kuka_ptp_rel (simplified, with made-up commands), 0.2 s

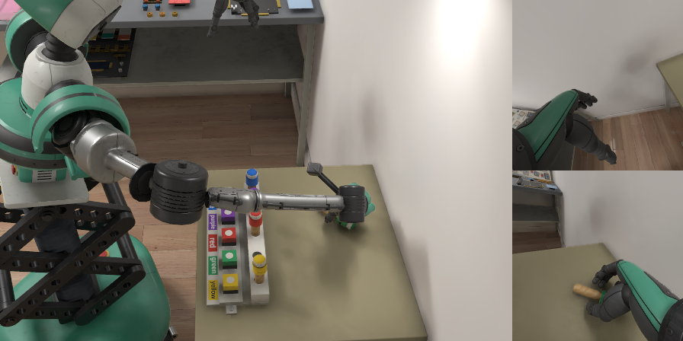R joints -45 110 41 65 154 -60 -47, 575 -453 24, -14 37 -92, 91 41 2, 36, tips 16 21 125, 24 72 125, 6 72 125, -10 40 66, -22 39 59. L joints 135 21 -79 95 83 -98 73, 513 -16 287, 0 0 -100, -100 0 0, 96, tips 15 12 123, 21 -106 124, 4 -106 125, -13 -107 122, -28 -104 102. Torso joints 130. Base. Camera 27 -1178 960, 32 67 -67, 91 -42 1

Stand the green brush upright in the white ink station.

R: PTP_REL {A1 -0.21, A2 0.13, A3 0.04, A4 -0.14, A5 0.17, A6 0.04, A7 -0.11}
R: GRIP(34.8)
R: SET_thumb({thumb_x -0.3, thumb_y 1.7, thumb_z 0.0})
R: SET_index({index_x -0.1, index_y -2.2, index_z -0.1})
R: SET_middle({middle_x 0.0, middle_y -2.0, middle_z 0.1})
